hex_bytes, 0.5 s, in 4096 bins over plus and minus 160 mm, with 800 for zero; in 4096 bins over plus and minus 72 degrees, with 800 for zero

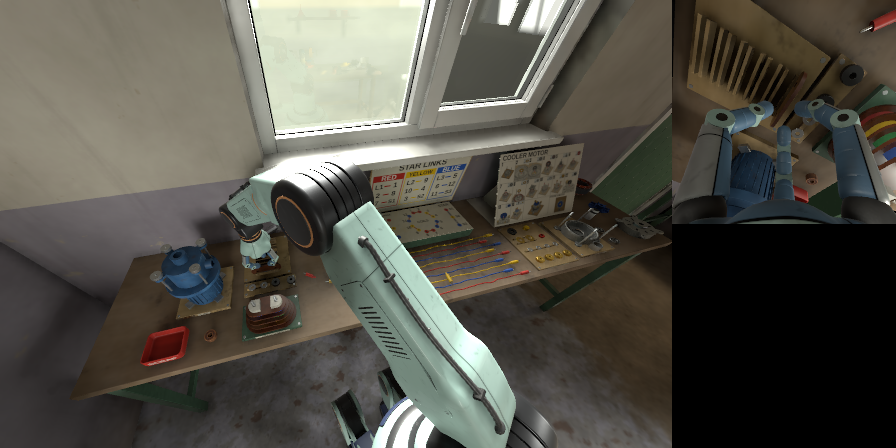R -245 628 438, -3 99 10, 24 11 -96, 29, tips 0 -23 147, 20 11 147, -19 11 147. Base. Head -26 46. Camera 1428, 0 72 70, 100 0 0

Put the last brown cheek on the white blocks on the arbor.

7FF820935800800800CA6800800800800800800800800800800800800800800
